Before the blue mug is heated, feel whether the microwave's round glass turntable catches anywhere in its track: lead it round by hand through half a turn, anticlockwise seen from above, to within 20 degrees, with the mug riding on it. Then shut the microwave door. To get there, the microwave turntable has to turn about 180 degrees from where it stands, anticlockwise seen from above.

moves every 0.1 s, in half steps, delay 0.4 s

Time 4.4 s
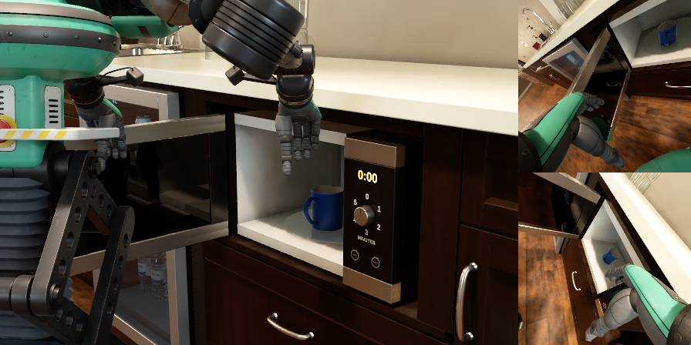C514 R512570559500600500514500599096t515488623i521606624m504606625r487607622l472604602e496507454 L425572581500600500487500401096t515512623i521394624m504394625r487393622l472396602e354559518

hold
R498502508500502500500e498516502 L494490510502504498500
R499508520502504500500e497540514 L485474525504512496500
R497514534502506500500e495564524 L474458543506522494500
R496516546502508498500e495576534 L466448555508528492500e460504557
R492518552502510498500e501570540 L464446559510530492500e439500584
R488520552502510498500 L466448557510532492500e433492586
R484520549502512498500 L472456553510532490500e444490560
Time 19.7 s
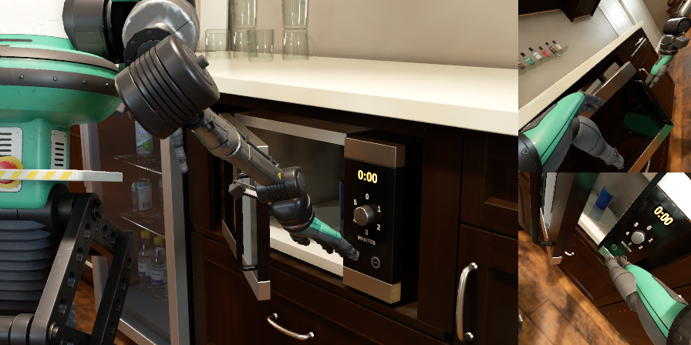C514 R518618532498600499561502579030t555604574i527644597m504654602r482645597l460623585e471523451 L473575602547588492413547513096t515512623i521394624m504394625r488394622l472396602e356565579

L547498516502480500500e527476519
L539498515502482498500e522480513
L530498513500486498500e518482513
L522500509500490500500e514484511
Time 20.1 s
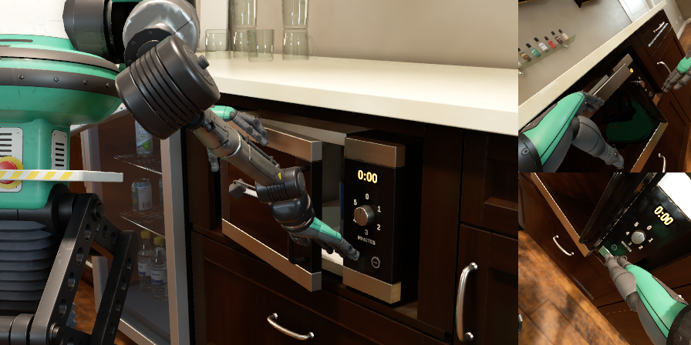C514 R518618532498600499561502579030t555604574i527644597m504654602r482645597l460623585e471523451 L489575604547588499412547501096t515512623i521394624m504394625r488393622l472396602e368563580

L516500507500492500500e510488508
L508498504e506494502
L504500504e502498500
L502500504500498500500r499496499e502498500
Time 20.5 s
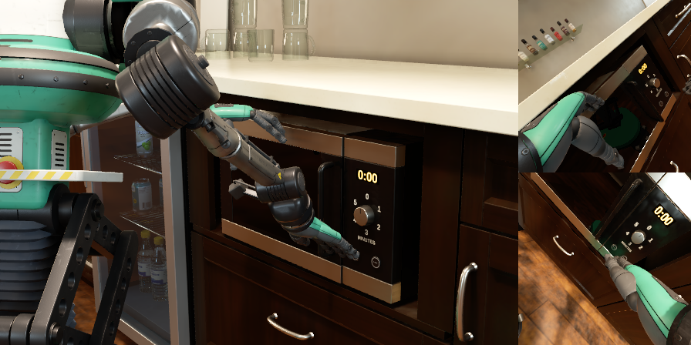C514 R518618532498600499561502579030t555604574i527644597m504654602r482645597l460623585e471523451 L498575607547588505412547490096t515512623i521394624m504394625r488393622l472396602e374558584

Lr498495499
hold
Lr497494498l499498499
L488500498r497493498e486500508
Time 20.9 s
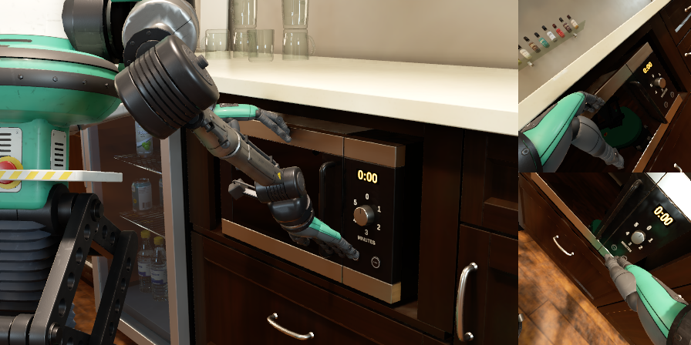C514 R518618532498600499561501579030t555604574i527644597m504654602r482645597l460623585e471523451 L500575608547588507413547487096t515512623i521394624m504394625r489396622l472396603e375556585

L470500491e465500515
L449500482r498495499e444508512
L435500474r501501501l500501500
L427500471r501503501
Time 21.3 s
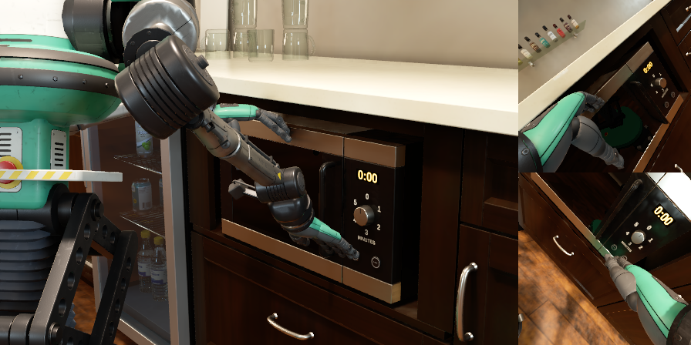C514 R518618532498600499561502579030t555604574i527644597m504654602r482645597l460623585e471523451 L500575607547588507413547487096t515512623i521394624m504394625r488396622l472396602e375556584

L427500471r501504501
L437500476r501502500
L453500482
L472500489
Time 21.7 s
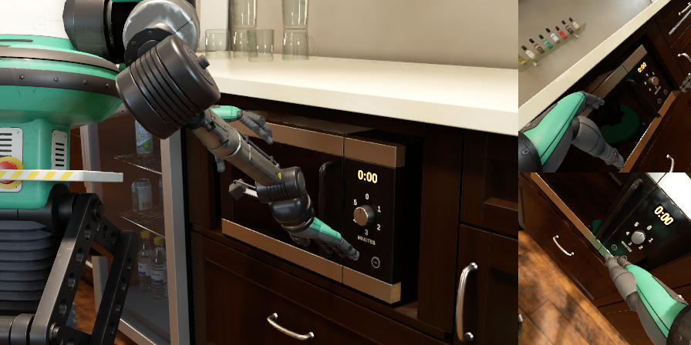C514 R518618532498600499561502579030t555604574i527644597m504654602r482645597l460623585e471523451 L489575604547588508413547487096t515512623i521394624m504394625r486390621l472396602e365558586

hold
hold
hold
hold
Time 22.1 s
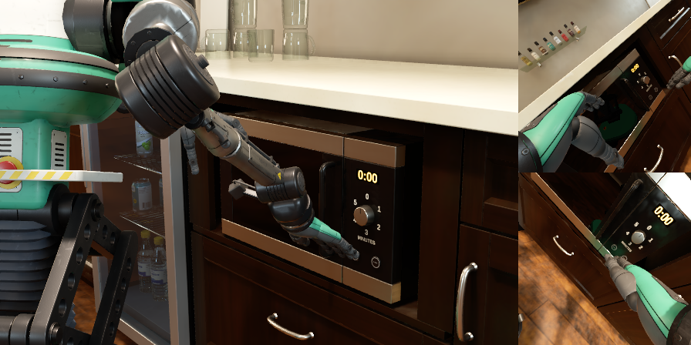C514 R518618532498600499561502579030t555604574i527644597m504654602r482645597l460623585e471523451 L477575599547588507413547487096t515512623i521394624m504394625r488393621l472396602e352562584

hold
hold
hold
hold
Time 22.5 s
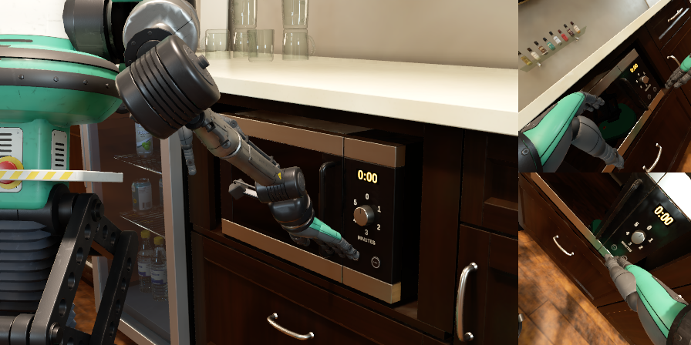C514 R518618532498600499561502579030t555604574i527644597m504654602r482645597l460623585e471523451 L476575599546588507413547487096t515512623i521394624m504394625r488393621l472396602e350562583

hold
hold
hold
hold
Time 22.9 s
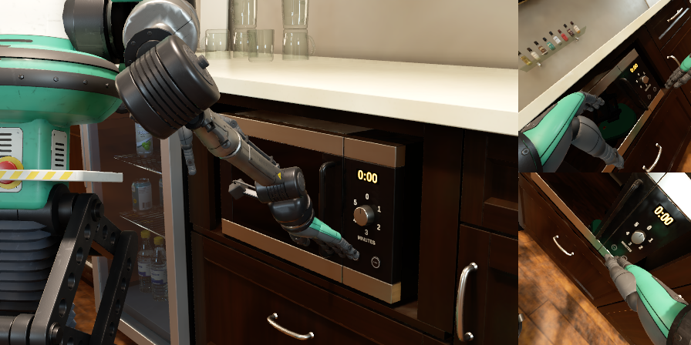C514 R518618532498600499561502579030t555604574i527644597m504654602r482645597l460623585e471523451 L476575599546588507413547487096t515512623i521394624m504394625r488393621l472396602e350562584

hold
hold
hold
hold
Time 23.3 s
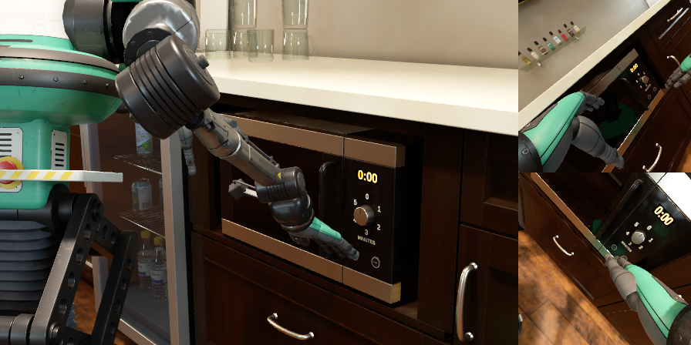C514 R518618532498600499561502579030t555604574i527644597m504654602r482645597l460623585e471523451 L476575599546588507413547487096t515512623i521394624m504394625r488393621l472396602e350562584

done
